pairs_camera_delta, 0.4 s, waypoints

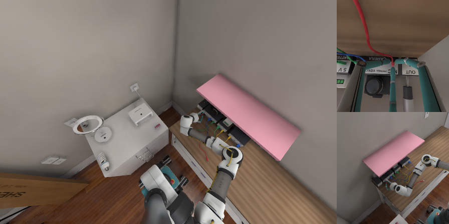R 317 23 1070, 64 -16 75, -32 -94 8, 20, tips 0 -16 199, 13 8 200, -16 9 199. Base. Camera 1759, 0 -46 -89

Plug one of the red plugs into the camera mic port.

position x=+0 y=+0 z=+0 grip=-20 thumb thumb_x=+0 thumb_y=+17 thumb_z=-3 index index_x=-19 index_y=-13 index_z=-9 middle middle_x=+4 middle_y=-3 middle_z=+0 | base forward=+0 left=+0 turn_left=+0.0
